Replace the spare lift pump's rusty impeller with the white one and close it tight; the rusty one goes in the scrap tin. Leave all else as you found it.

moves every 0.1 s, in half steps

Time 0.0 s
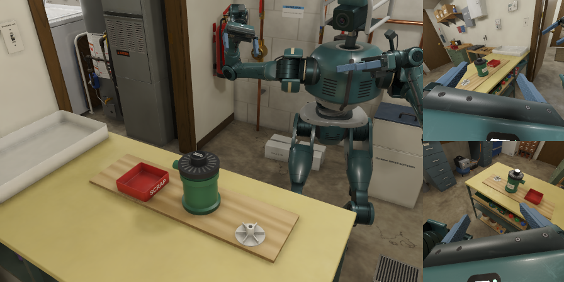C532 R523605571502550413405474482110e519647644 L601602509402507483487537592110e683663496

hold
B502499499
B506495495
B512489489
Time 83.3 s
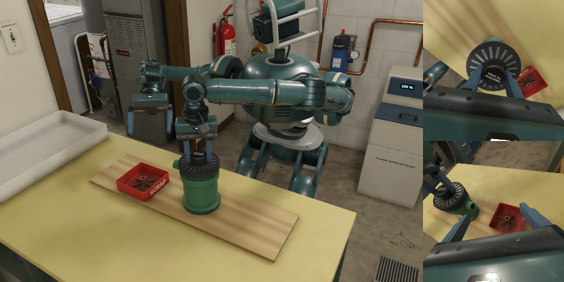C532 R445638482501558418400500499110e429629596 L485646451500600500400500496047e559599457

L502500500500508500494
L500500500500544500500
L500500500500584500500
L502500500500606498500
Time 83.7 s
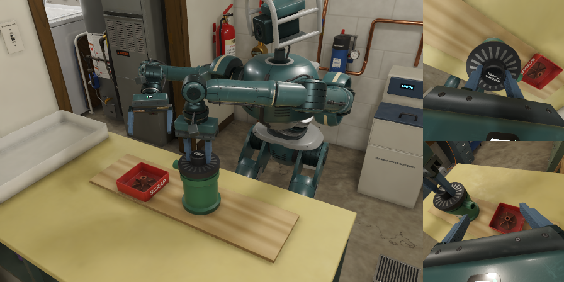C532 R445638482501558418400500499110e429629596 L485646451500600500407500537047e559600457

L500500500500608498500
L500502500500606498500
L500502500500606498500
L500502500500608498500
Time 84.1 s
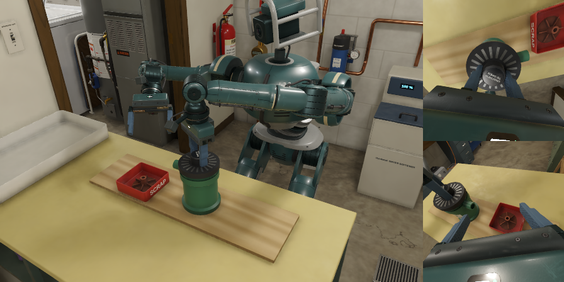C532 R445638482501558418400500499110e429629596 L485646451499600501460499592047e559602455

L500502500499608496500
L500502500498606498500
L500502500498606498500
L500502502498606498500
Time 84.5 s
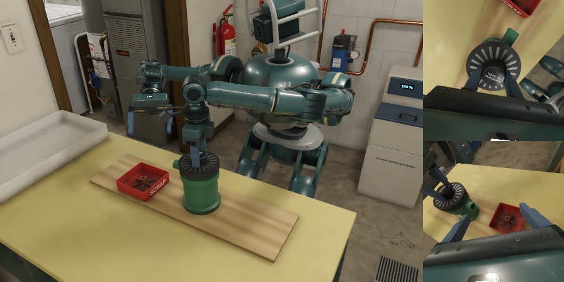C532 R445638482501558418400500499110e429629596 L485646451500600501536499593047e559605455

L498502502498608498500
L498500502498608498500
L498500502498608500500
L498500502500608500500
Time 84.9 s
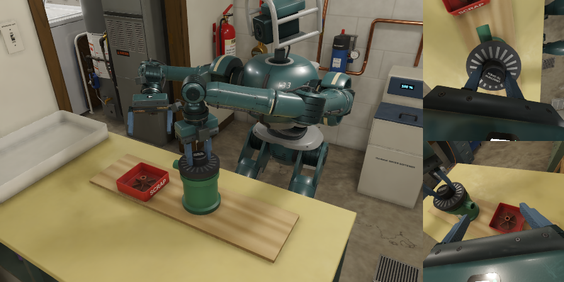C532 R445638482501558419400500499110e429629596 L485646451500600500592499540047e558607454

L500500502500606500500
L501500504500600500500
L501500504500590498500e498500500
L501500504500574498500
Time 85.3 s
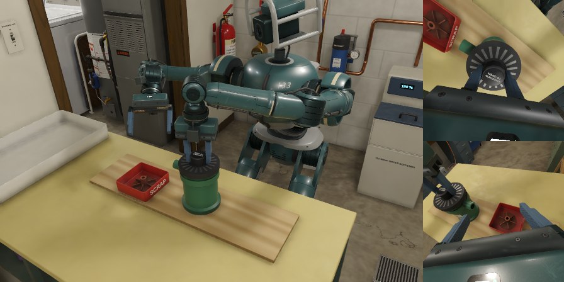C532 R445638482501558418400500499110e429629596 L485646451500600500596500474047e558608454

L501500504500562498500
L501500504500546498500
L500500502500536498500
L500500502502524498500
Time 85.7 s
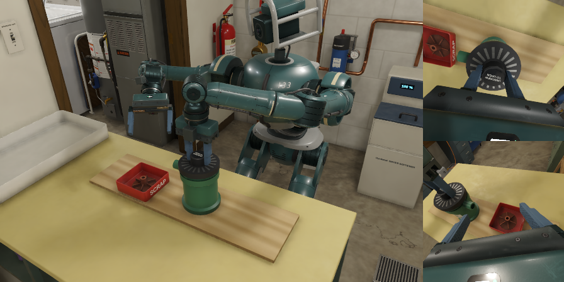C532 R445638482501558418400500499110e429629596 L485646451500600500585500448048e558608454

L500500502502512498504
hold
hold
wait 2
L500500502500504500523
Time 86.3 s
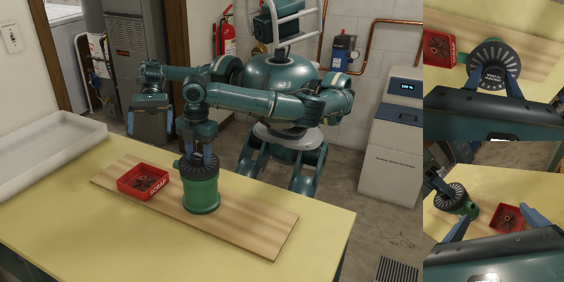C532 R445638482501558418400500499110e429629596 L485646451500600501584500446047e558608454

hold
hold
hold
L502488500
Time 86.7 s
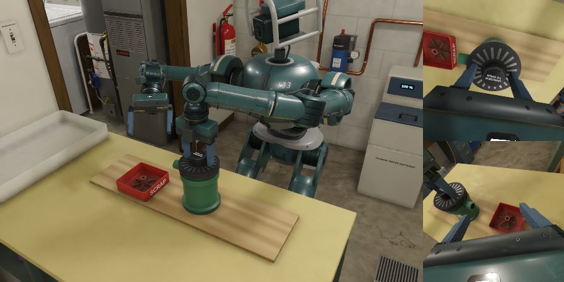C532 R445638482501558418400500499110e429629596 L485646451500600501584500445070e558608454

L500466500
L504448499498500502500
L514442500497500507500
L534450496494500513540
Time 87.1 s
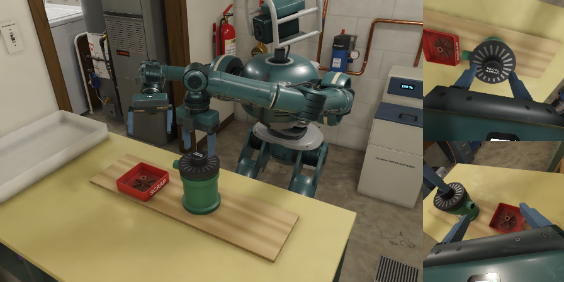C532 R445638482501558418400500499110e429629596 L486637451498600500583501445070e559604455

L558460494490500524500
L576470494487500533500
L588472492486500539500
L594472493486502541500
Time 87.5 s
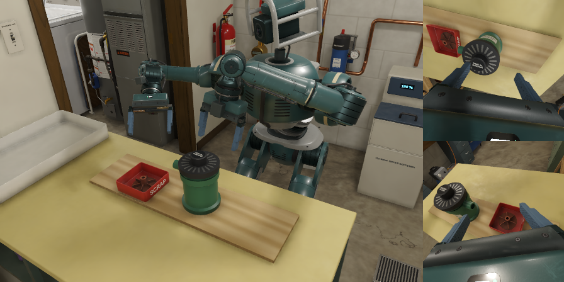C532 R445638482501558418400500499110e429629596 L500630450476597491582515444103e583603444

L598472494485502543500e659520478
L598470492485500543500
L598468492485500543500
L590470493486500539500
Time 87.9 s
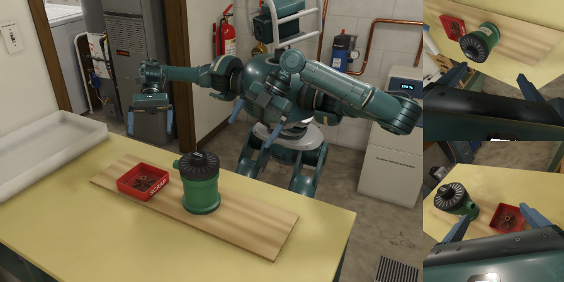C532 R445638482501558418400500499110e429629596 L521623448446582480574534441110e617609442

L572476496489500530500
L550484498493500519500
L524492498497502509500
hold
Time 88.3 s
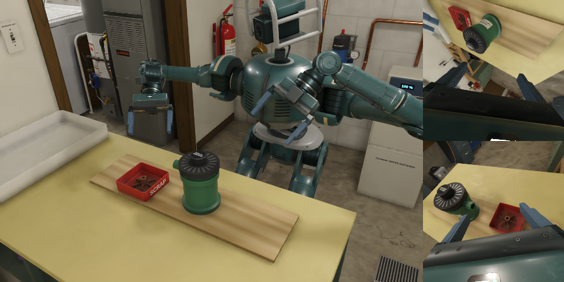C532 R445638482501558418400500499110e429629596 L533619447434571476567542439110e634615446

L500502500500500500500
hold
hold
hold
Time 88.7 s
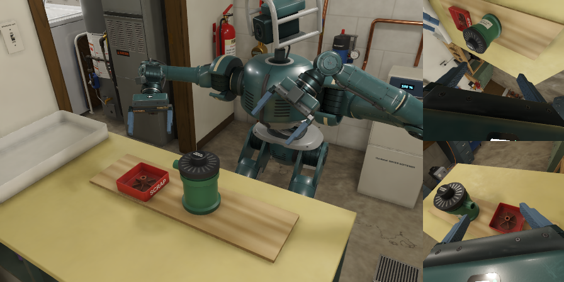C532 R445638482501558418400500499110e429629596 L533619447434571476567542439110e634615446

hold
hold
hold
hold
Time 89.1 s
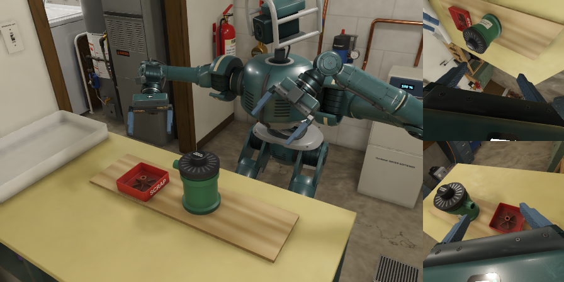C532 R445638482501558418400500499110e429629596 L533619447434571476567542439110e634615446

hold
hold
hold
hold
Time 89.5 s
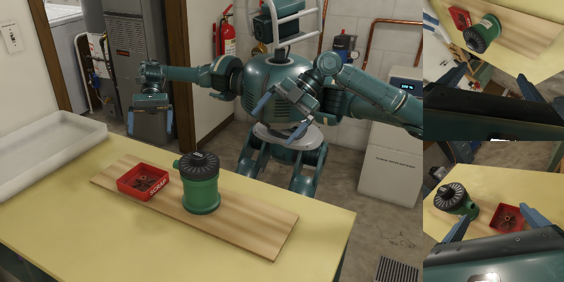C532 R445638482501558418400500499110e429629596 L533619447434571476567542439110e634615446

done
